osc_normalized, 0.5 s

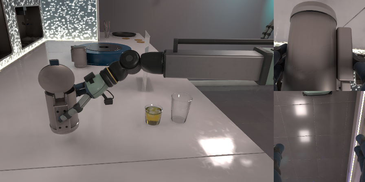R 567 17 304, 0 0 -100, 0 100 0, 126, tips 0 -75 146, 12 74 147, -12 74 147. L 213 998 129, -12 83 -54, -99 -15 -1, 102, tips 0 59 146, 12 -60 147, -12 -60 147. Camera -341 867 427, 90 -15 -40, -14 -99 5

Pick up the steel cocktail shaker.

[0.000, 0.000, 0.000, 0.000, 0.000, 0.000, -1.00, 0.000, 0.000, 0.000, 0.000, 0.000, 0.000, 0.000, 0.000, 0.000, 0.395, -0.366, 0.364, -0.145, -0.101, 0.284, -0.39, 0.000, 0.000, 0.000, 0.000, 0.000, 0.000, 0.000, 0.000, 0.000]
